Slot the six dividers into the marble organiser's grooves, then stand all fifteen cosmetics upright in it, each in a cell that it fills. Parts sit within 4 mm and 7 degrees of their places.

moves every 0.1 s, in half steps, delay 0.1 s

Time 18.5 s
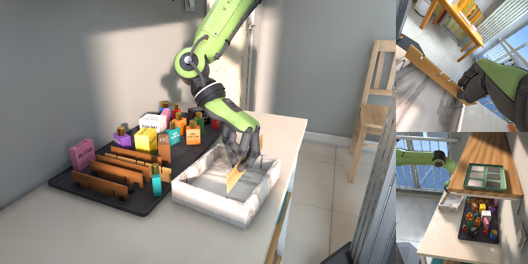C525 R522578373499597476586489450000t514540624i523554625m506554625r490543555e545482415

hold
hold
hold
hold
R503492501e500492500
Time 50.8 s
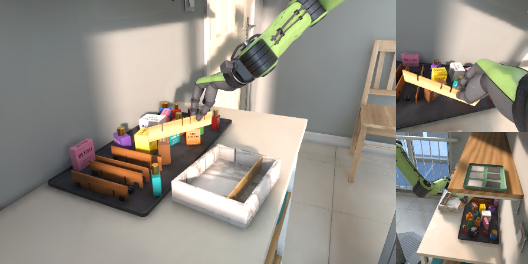C525 R501570426465593496445483582000t515539624i524552626m506553625r490543556e578505461

B481500524
R502498499 B466499542
B454498557
R505496502 B447497566
B445497568
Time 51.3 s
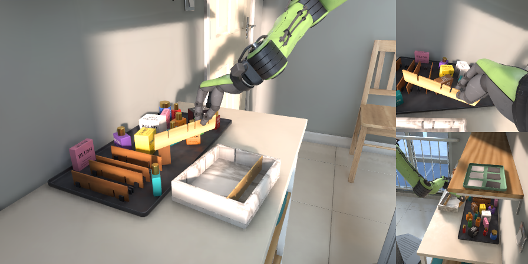C525 R507570416466594491435483574000t515539624i524552626m506553625r490543556e579506460

B446497567
B452497560
B462498548
B474499532
B488499513
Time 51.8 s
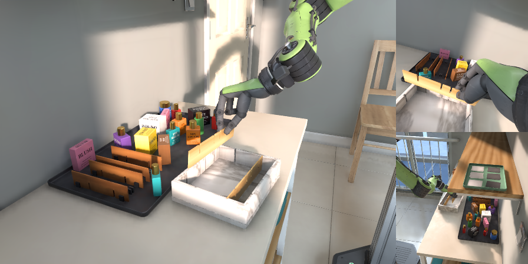C525 R519570402468593484420483558000t515539624i524552626m506553625r490543556e580506460

R497502499
hold
hold
hold
hold
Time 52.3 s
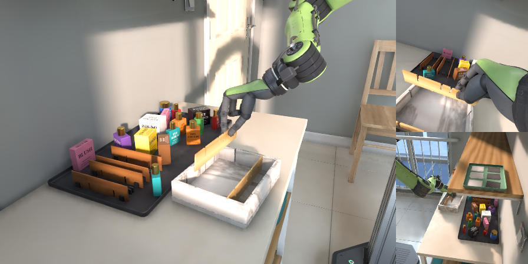C525 R519570402468593484420483557000t515539624i524552626m506553625r490543556e580505461

R500522504502500495500 B500500500
R498544505507502490500
R497540503505502491500
R500520500500500496500
R501508502
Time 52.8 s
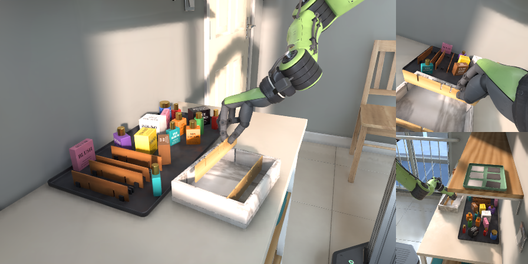C525 R519577403473595486419486557000t515539624i524552626m506553625r490543556e583511458

R501502502
hold
hold
R499502498
R499506498
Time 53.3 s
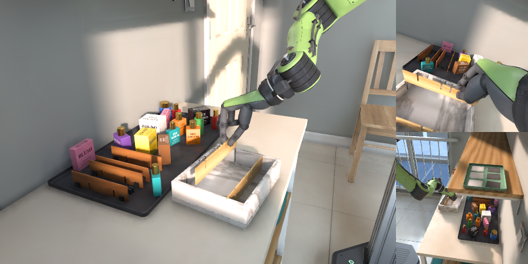C525 R519577403474595486419486557000t515539624i524552626m506553625r490543556e583511458

R500506500499500498500
R500504500
R500504500
R498504501
R498504501
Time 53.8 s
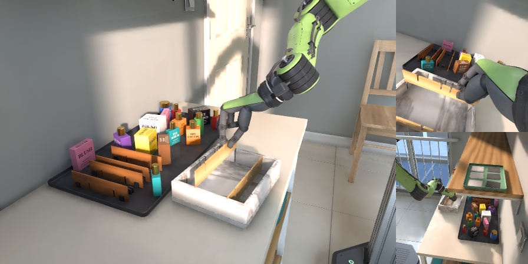C525 R519579403475596486419487557000t515539624i524552626m506553625r490543556e583512458

R499502498
hold
R501500497
R501502497500500500500
R500504500
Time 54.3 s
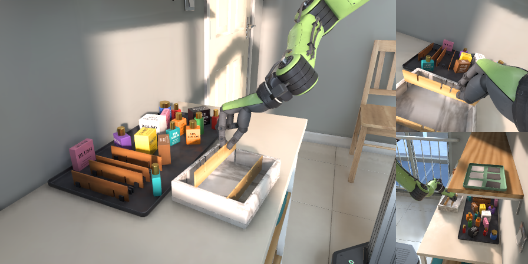C525 R519579402475596485419487557000t515539624i524552626m506553625r490543556e584512457

R500504500
R498504501498500501500
R498506501
R500506500497500499500
R502506499497500499500
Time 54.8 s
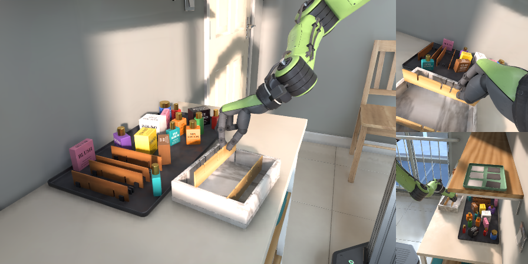C525 R519581403475596484419488557000t515539624i524552626m506553625r490543556e584513458

hold
R500502500498500501500
hold
hold
R500500500502498499500
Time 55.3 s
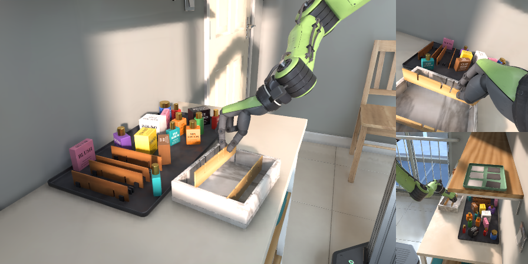C525 R519582403475595483419489558000t515539624i524552626m506553625r490543556e584512458

R499500498505498498500
hold
hold
hold
hold
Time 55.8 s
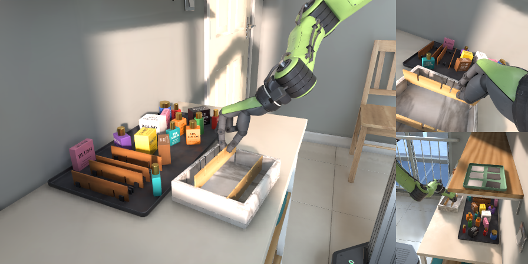C525 R519582403476596485418489557000t515539624i524552626m506553625r490543556e584513457

R501498502
hold
R501498502500500500500
hold
hold
R500500500
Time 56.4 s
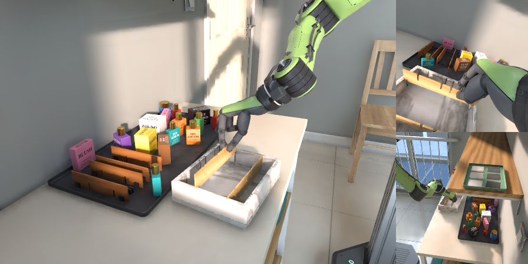C525 R519581403476596485419488557000t516539624i524552626m506553625r490543556e584513458

hold
hold
R500502500
hold
R500504500
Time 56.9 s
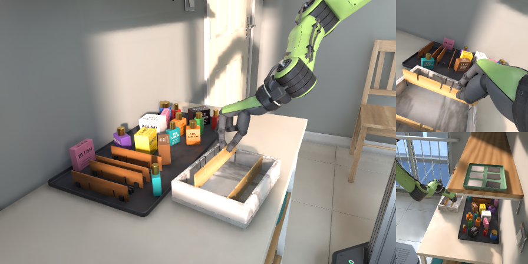C525 R519582403476596485418489557000t516539624i524552626m506553625r490543556e584513457

R500506500e500508500
R500508500e498510501
R500508500t501512496m499497499e498510501
R501506502e496510502
R501508502e498510501
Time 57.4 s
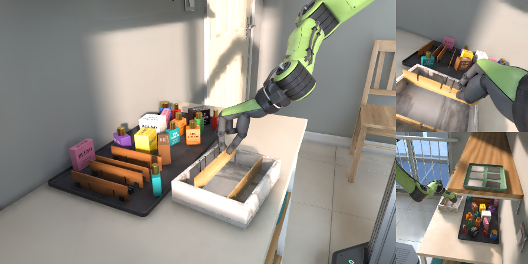C525 R519584403476596485419489557000t515539624i524552626m506553625r490543556e584515457

R500510500e500510500
R500510500e500512500
R500510500e498512501
R500510500e498512501
R500510500e500510500
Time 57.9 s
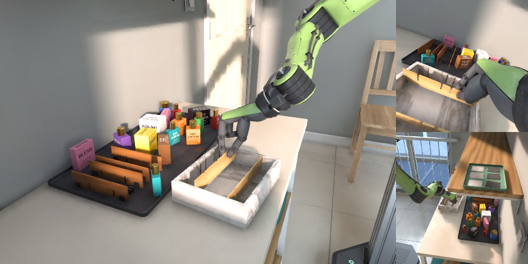C525 R519586403476596485419488557000t515539624i524552626m506553626r490543556e584518457

R500510500e500510500
R500510500e500510500
R500508500e500510500
R500506500e500508500
R501506502e498508501
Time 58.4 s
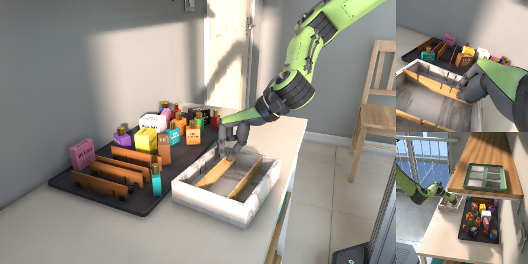C525 R519588403476596485419489557000t515539624i524552626m506553626r490543556e584520457

R501506502e500506500
Re498504501
R498504501
hold
hold
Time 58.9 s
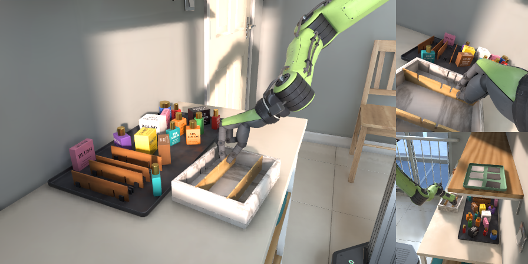C525 R519589403476596485419489557000t515539624i524552626m506553626r490543556e584521457

hold
R500500500t501506498i499497499m500498499
Rt500501500i500501500m500500501
R498498501t500498500i500501500m500502500
R500496500501500502500t500497500i500503500m500503500
R500494500t500497500i500504500m500504500
R500494500t500496500i500507500m500505500r500499502
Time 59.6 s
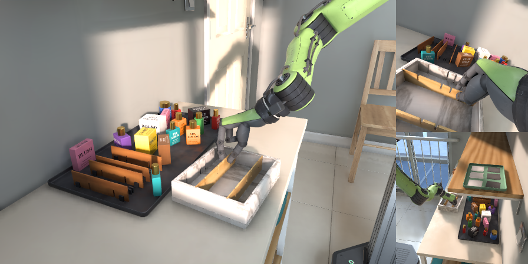C525 R519589403476596485419488557005t515536624i524555626m506556626r490543556e584520458

R502488499501500502500t500498500r500499505
R502478499502500504500r500499505
R502468499502500505500i500501500r500499506
R499462498501502508500r500499505
R488456497502508510500i500499499r500499504
